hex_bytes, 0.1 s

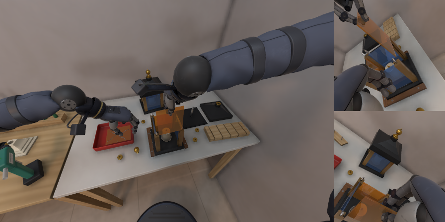R 12 298 298, -2 100 1, -17 -1 98, 0, tips 14 41 123, 24 51 125, 6 53 124, -10 43 56, -22 42 51. L -163 388 270, 0 100 1, -93 0 -38, 34, tips 15 -22 124, 24 -71 126, 6 -71 126, -10 -40 66, -21 -39 60. Base. Head 0 45. Camera 591, 0 70 71, 100 0 0

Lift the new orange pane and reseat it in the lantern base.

7FF80080B800800800FEC800800800800800800800800800800800800800800800800800800800800800A56800800800800800800800800800800800800800800800800800800800800
